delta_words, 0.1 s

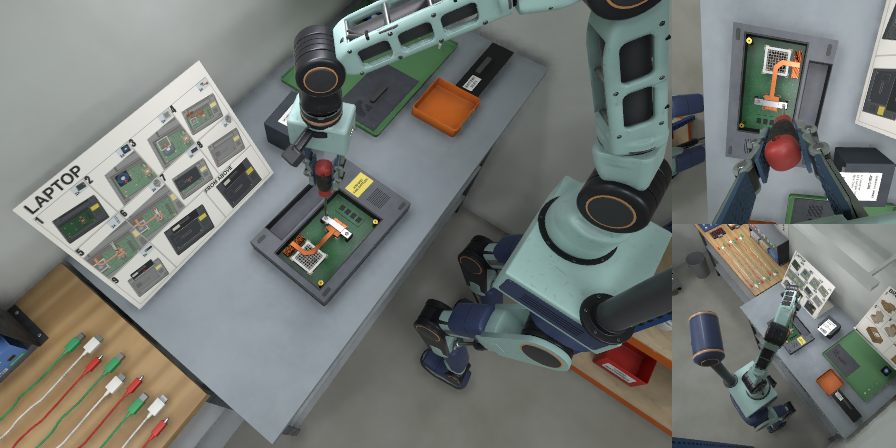R -19 693 445, 1 100 0, -96 1 27, 31. Base. Camera 884, 0 89 45, 100 0 0

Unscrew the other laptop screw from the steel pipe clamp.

R right 1 near 1 cw 28 close 31 B500500500
